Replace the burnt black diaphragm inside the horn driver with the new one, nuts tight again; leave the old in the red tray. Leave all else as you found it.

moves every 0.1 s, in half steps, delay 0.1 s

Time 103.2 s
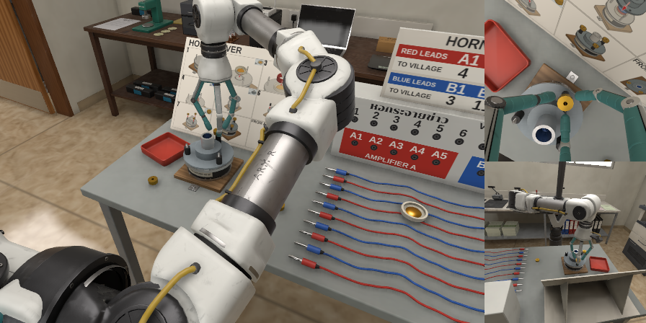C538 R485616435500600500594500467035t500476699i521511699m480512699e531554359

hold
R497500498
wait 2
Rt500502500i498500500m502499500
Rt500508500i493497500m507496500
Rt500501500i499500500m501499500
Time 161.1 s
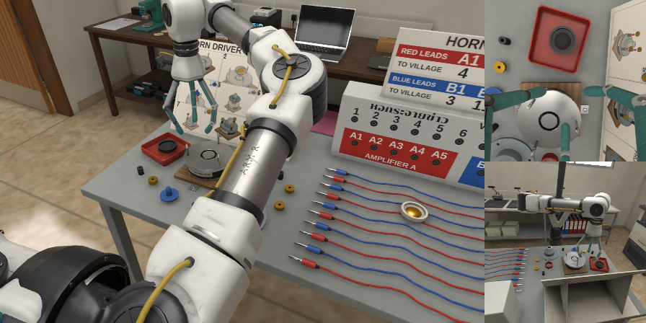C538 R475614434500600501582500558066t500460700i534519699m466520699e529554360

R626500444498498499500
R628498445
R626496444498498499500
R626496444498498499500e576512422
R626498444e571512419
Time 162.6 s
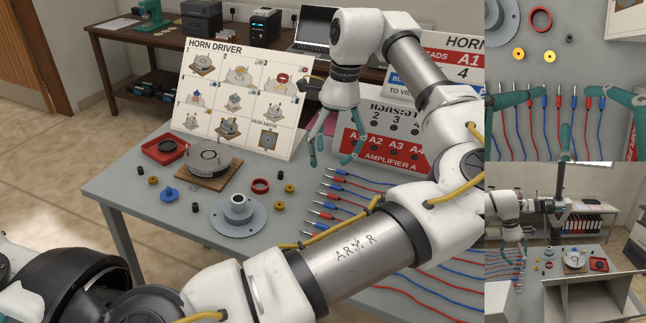C538 R559614399499600500579500561066t500460700i534519699m466520699e569564311

R626500444498498499500
R626504444
R625512446500498500500e512516460
R622524447501498498500e511514469
R617538448e510516471
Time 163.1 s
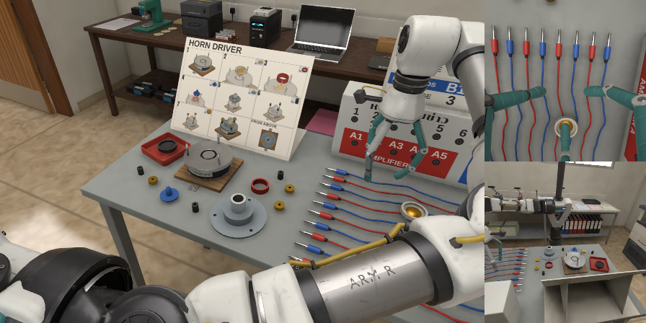C538 R586616387499600500578501562066t500460700i534519699m466520699e573568301

R598556456499498497500
R575570467
R544574480499498497500
R520564489
R503540495501498498500
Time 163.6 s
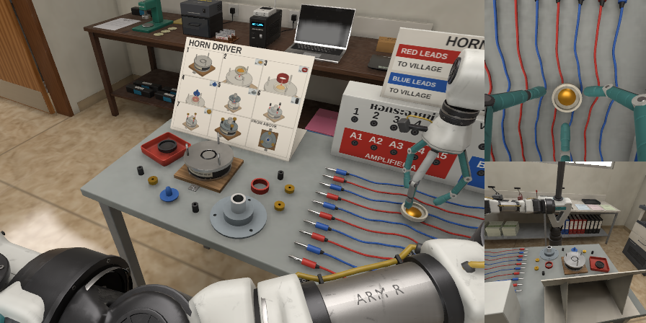C538 R605629380500600500577501563066t500460700i534519699m466520699e574573296

hold
hold
hold
hold
R499500502
R500506504
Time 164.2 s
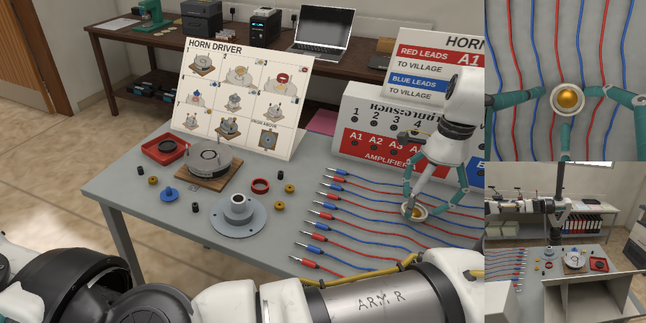C538 R605633380500600500577500564066t500460700i534519699m466520699e574574296

R498518503
R496524502
R497520498
hold
hold
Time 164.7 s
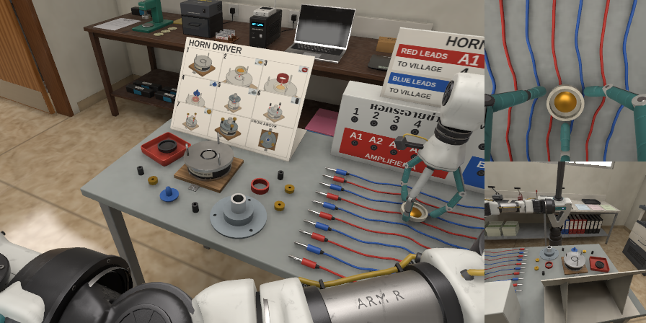C538 R605638380500600500577500564066t500460700i534519699m466520699e575575296

hold
Rt500503500i498499500m502499500
R497496501t500508500i493496500m507496500
Rt500502500i498499500m503498500
Rt500506499i492495499m508495499
Rt500504500i500500501m499500500
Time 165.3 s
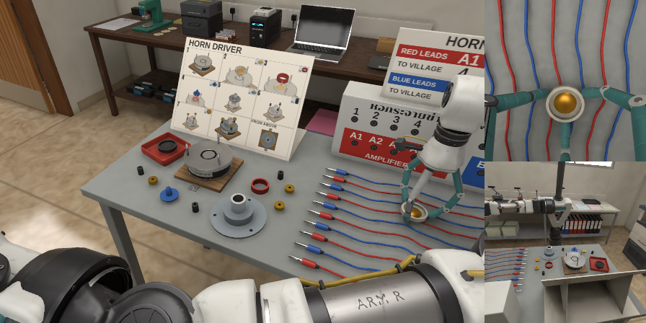C538 R605638381500600500577500564055t500466699i529516699m471517699e575575296

Rt500500501m499500500
Rt500503499i495497499m505497499
Rt500506498i489494497m512493498
Rt500511497i485492496m515491497
Ri486493497m514492497
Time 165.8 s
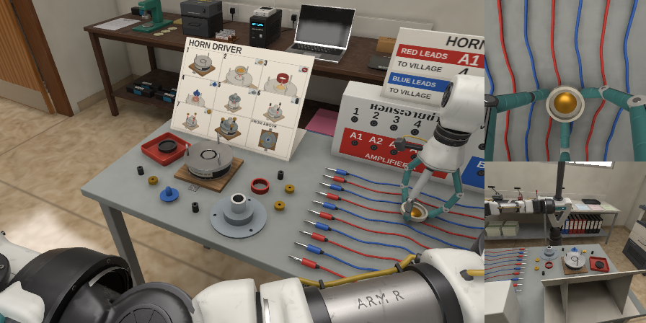C538 R605638381500600500577500564053t500468699i529516699m471516699e575575296

R497494498
R497478498
R494458499
R485428503500502500500
R471410506
